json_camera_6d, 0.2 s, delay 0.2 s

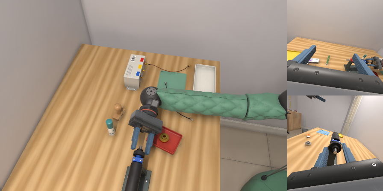R -10 174 737, -19 79 -58, -86 -42 -30, 41. L 82 388 335, -92 -16 35, 34 -78 53, 110. Camera 823, -1 -60 -80
{"right": {"position": [-0.010, 0.174, 0.737], "rotation": [0.481, -0.438, -0.760, -0.856, -0.423, -0.298], "gripper": 0.041}, "left": {"position": [0.082, 0.388, 0.335], "rotation": [-0.183, -0.609, -0.772, 0.336, -0.777, 0.533], "gripper": 0.110}}

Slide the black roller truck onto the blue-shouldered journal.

{"right": {"position": [-0.007, 0.160, 0.745], "rotation": [0.481, -0.439, -0.759, -0.856, -0.423, -0.298], "gripper": 0.041}, "left": {"position": [0.081, 0.389, 0.335], "rotation": [-0.182, -0.609, -0.772, 0.336, -0.776, 0.534], "gripper": 0.110}}
